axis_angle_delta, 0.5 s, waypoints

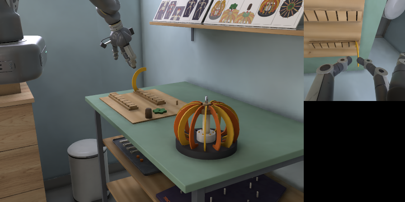R 501 652 163, 34 15 -93, -18 98 9, 13, tips 0 -19 176, 30 125 157, 0 17 178, -30 124 157. Base. Camera 232 -800 414, 23 93 -29, 97 -25 -3

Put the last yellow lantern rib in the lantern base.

position: 1.1 1.9 -2.9; rotation: 0.21 -0.12 0.97 4.7; gripper: 1.2; thumb: 0.0 0.0 0.0; index: 0.0 0.0 0.0; middle: 0.0 0.0 0.0; ring: 0.0 -0.1 0.1
base: 0.0 0.0 0.0
